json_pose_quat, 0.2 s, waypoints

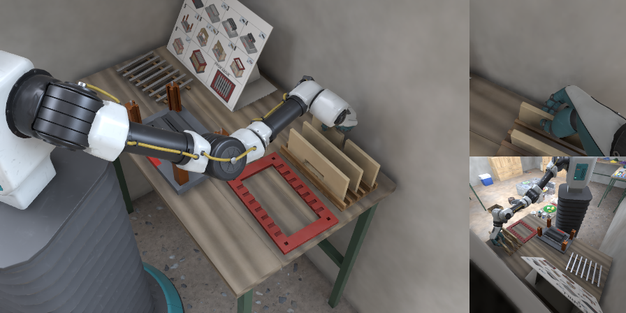R 577 -549 97, 16 27 -95, 86 -52 0, 8, tips 15 36 124, 24 59 125, 7 59 125, -10 40 65, -21 39 58. Base. Camera -413 -680 1071, 60 26 -76, 40 -92 0
{"arm": {"position": [0.577, -0.549, 0.097], "rotation": [0.079, -0.860, -0.486, -0.135], "gripper": 0.008, "thumb": [0.015, 0.036, 0.124], "index": [0.024, 0.059, 0.125], "middle": [0.007, 0.059, 0.125], "ring": [-0.010, 0.040, 0.065], "little": [-0.021, 0.039, 0.058]}, "base": [0.000, 0.000, 0.000]}

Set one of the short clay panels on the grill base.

{"arm": {"position": [0.578, -0.549, 0.102], "gripper": 0.000, "thumb": [0.016, 0.046, 0.121], "index": [0.023, 0.054, 0.124], "middle": [0.006, 0.054, 0.123], "ring": [-0.010, 0.040, 0.062], "little": [-0.020, 0.039, 0.056]}}
